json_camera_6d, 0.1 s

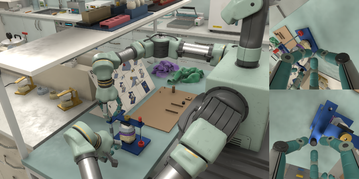R -107 110 1067, 7 86 50, 77 27 -57, 29, tips 0 -23 147, 19 11 146, -19 11 147. L -84 222 931, 32 34 88, -27 93 -26, 12, tips 0 15 147, 12 -7 146, -12 -7 147. Base. Camera 763, -6 -87 -48
{"right": {"position": [-0.107, 0.110, 1.067], "rotation": [0.631, -0.424, 0.650, 0.773, 0.272, -0.573], "gripper": 0.029, "thumb": [0.000, -0.023, 0.147], "index": [0.019, 0.011, 0.146], "middle": [-0.019, 0.011, 0.147]}, "left": {"position": [-0.084, 0.222, 0.931], "rotation": [0.906, 0.157, -0.394, -0.274, 0.925, -0.262], "gripper": 0.012, "thumb": [0.000, 0.015, 0.147], "index": [0.012, -0.007, 0.146], "middle": [-0.012, -0.007, 0.147]}, "base": [0.000, 0.000, 0.000]}

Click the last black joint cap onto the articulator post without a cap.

{"right": {"position": [-0.074, 0.085, 1.087], "rotation": [0.603, -0.434, 0.669, 0.795, 0.257, -0.550], "gripper": 0.028, "thumb": [0.000, -0.023, 0.147], "index": [0.019, 0.011, 0.146], "middle": [-0.019, 0.011, 0.147]}, "left": {"position": [-0.083, 0.222, 0.931], "rotation": [0.906, 0.158, -0.393, -0.275, 0.925, -0.262], "gripper": 0.013, "thumb": [0.000, 0.014, 0.147], "index": [0.012, -0.007, 0.147], "middle": [-0.012, -0.007, 0.147]}, "base": [0.000, 0.000, 0.000]}
